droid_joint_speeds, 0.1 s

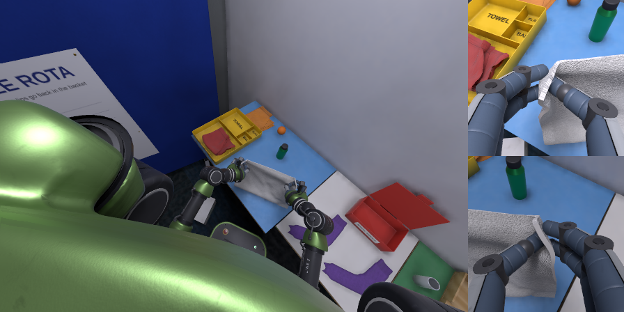R joints -4 -29 129 -137 60 -125, 445 -135 217, 80 1 -59, 11 -98 14, 0, tips 0 -8 145, 12 4 147, -12 5 148. L joints -4 -29 129 43 -60 55, 445 139 216, 81 0 -59, -10 -98 -14, 0, tips 0 6 145, 12 -6 147, -12 -7 143. Torso joints 725. Base. Camera 91 28 934, 45 21 -87, 42 -91 0

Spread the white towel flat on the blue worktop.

[0.09, 0.30, -0.31, 0.07, 0.17, 0.03, 1.00, 0.000, 0.000, 0.000, 0.000, 0.000, 0.000, 0.000, 0.000, 0.000, 0.09, 0.28, -0.30, 0.10, -0.15, 0.03, 1.00, 0.000, 0.000, 0.000, 0.000, 0.000, 0.000, 0.000, 0.000, 0.000, 0.000, 0.000, 0.000, 0.00]
